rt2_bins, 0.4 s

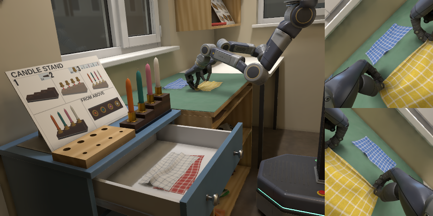R 591 -84 780, -2 0 -100, 100 9 -2, 0, tips 17 40 125, 26 53 126, 9 52 126, -10 43 56, -22 42 51. L 605 118 780, -2 0 -100, -98 22 2, 0, tips 15 -35 124, 20 -50 125, 6 -47 125, -10 -41 57, -22 -41 52. Base. Camera 108 1563 1121, 42 -86 -29, -90 -42 -8

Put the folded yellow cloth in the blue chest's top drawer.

0 126 128 141 127 127 128 255 128 128 128 128 128 128 128 128 128 128 128 128 128 128 128 126 129 141 128 128 128 255 128 128 128 128 128 128 128 128 128 128 128 128 128 127 127 128 128 128
